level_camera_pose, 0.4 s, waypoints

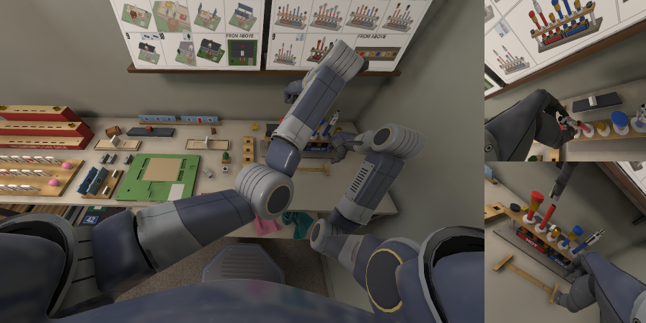R 327 480 349, -1 100 0, 4 0 100, 19, tips 16 23 124, 15 70 125, 6 43 74, -10 40 66, -22 39 60. L 198 373 472, 10 99 3, 31 0 -95, 11, tips 16 -28 124, 16 -62 125, 7 -45 62, -10 -43 56, -22 -42 51. Base. Camera 611, 0 83 56, 100 0 0
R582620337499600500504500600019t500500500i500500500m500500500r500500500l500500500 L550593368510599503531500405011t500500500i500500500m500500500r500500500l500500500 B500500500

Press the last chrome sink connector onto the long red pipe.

Rt500499500m499500500 L552594369511599503531500405000t502482495i503516494l501500500
